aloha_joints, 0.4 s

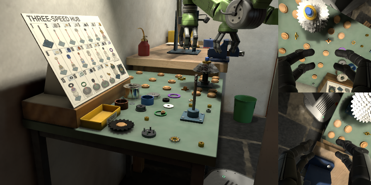R joints -1 -60 55 118 120 147 72, 250 -196 961, 0 0 -100, 65 76 0, 56, tips 19 -36 147, 18 36 147, -18 36 146, -18 -36 146. L joints -21 -53 71 100 106 163 82, 303 113 993, 0 0 -100, -70 71 0, 44, tips 18 30 131, 18 -30 131, -18 -30 131, -18 30 131. Torso joints 798. Base. Camera -244 1046 1111, 64 -71 -30, -74 -67 1
[-0.364, -0.922, 1.236, 1.742, 1.854, 2.852, 1.424, 0.35, 0.018, 0.030, 0.131, 0.018, -0.030, 0.131, -0.018, -0.030, 0.131, -0.018, 0.030, 0.131, -0.012, -1.056, 0.963, 2.052, 2.102, 2.569, 1.255, 0.44, 0.019, -0.036, 0.147, 0.018, 0.036, 0.147, -0.018, 0.036, 0.146, -0.018, -0.036, 0.146, 0.798, 0.000, 0.000, 0.000]

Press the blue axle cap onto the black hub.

done
